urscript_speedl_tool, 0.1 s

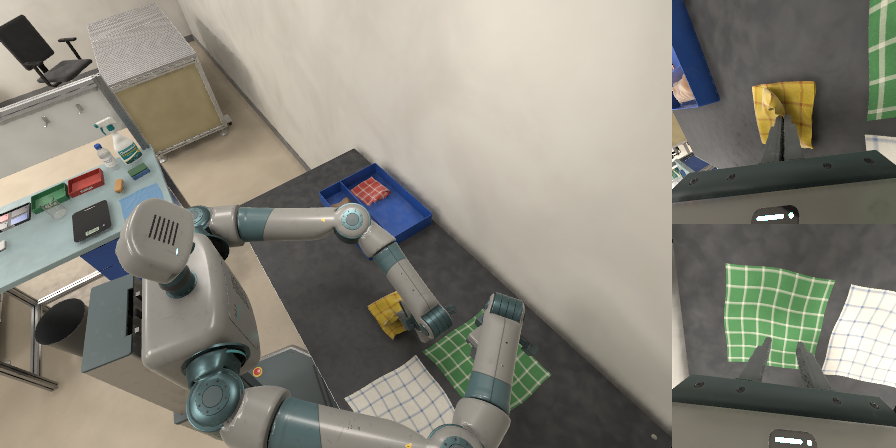R 278 1031 343, 0 100 1, -86 0 -51, 46. L 71 1105 494, -26 85 46, 38 53 -76, 3. Base. Camera 1150, -10 77 63, 99 13 0

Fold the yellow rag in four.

speedl(in_tool([0.145, -0.023, 0.001, 0.00, 0.00, 0.00]), a=5) # right
rq_move(163) # right
speedl(in_tool([-0.003, 0.025, -0.004, 0.00, 0.00, 0.00]), a=5) # left
rq_move(243) # left
set_base([0.000, 0.000, 0.00])
